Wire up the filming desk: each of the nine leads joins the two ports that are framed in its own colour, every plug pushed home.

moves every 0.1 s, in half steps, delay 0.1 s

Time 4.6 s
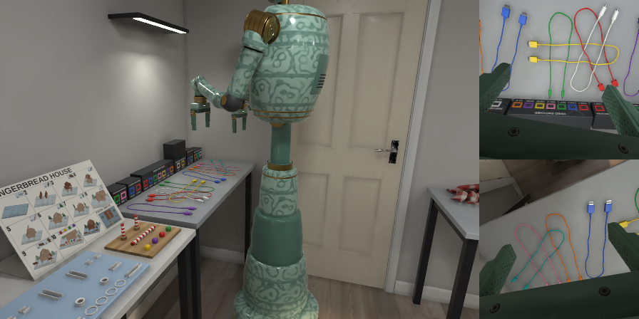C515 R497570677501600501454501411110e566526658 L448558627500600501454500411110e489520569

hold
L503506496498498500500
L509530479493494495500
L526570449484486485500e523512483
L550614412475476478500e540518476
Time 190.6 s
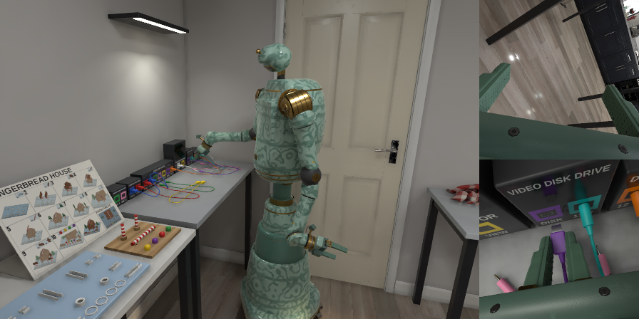C515 R419630739439577519530500595016e524581718 L611685539594532486515428432110e575597554

R500500498
hold
hold
R490498497502500502500
R483496493
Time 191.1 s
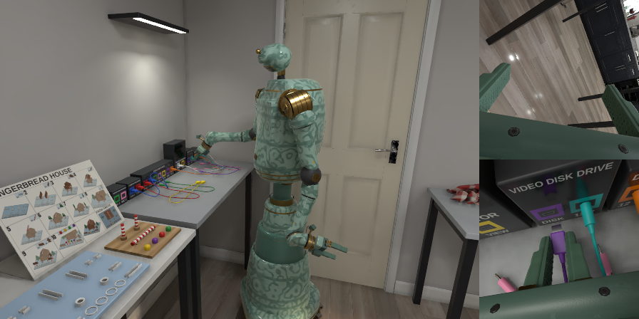C515 R419631739439577519530500595016e524581718 L611685539594532486515428432110e575597554

R483496495
R486498502
R489498504
R491498503
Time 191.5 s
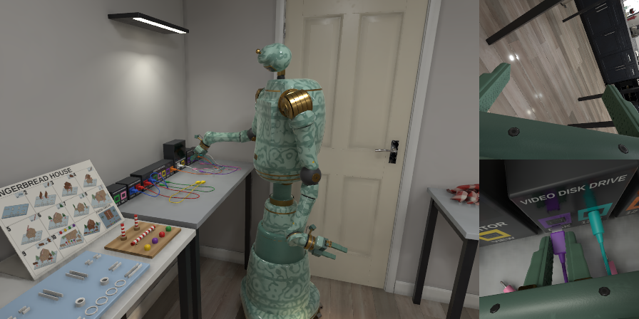C515 R415630738438576520530500595016e520581717 L611685538594532486515428432110e575597554

R490498502
R490498502
R491498503
hold
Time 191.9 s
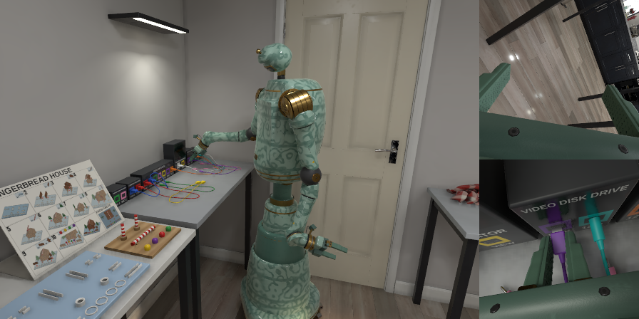C515 R414630739439576520530500595016e519581717 L611685538593532486515428432110e575597554

hold
R485500504502500502500e489504492
R479500507e481502491
R477500507e481498493
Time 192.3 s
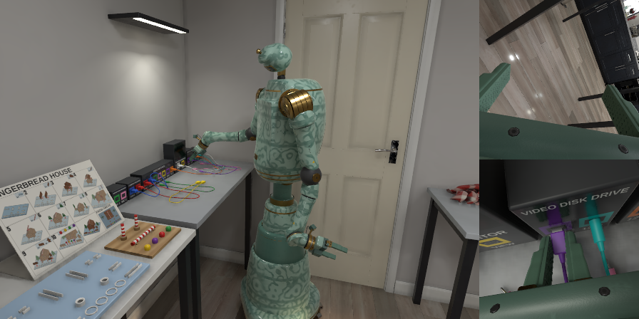C515 R413630739439577520530499595016e518581716 L611685538593533486515428432110e575597554

R481500505
R481500507
R483500506
R493500503
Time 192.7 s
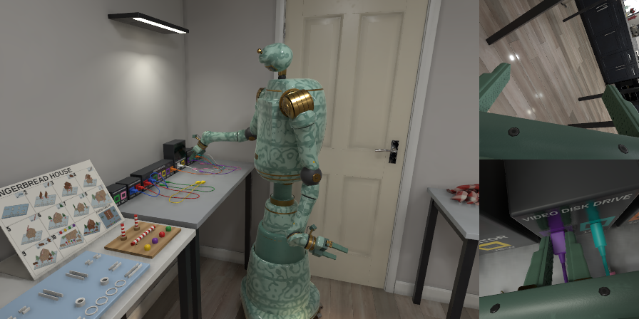C515 R412630739439577520530499595016e516581716 L611685538593533486515428432110e575597554

R502498500
R504498499
hold
hold
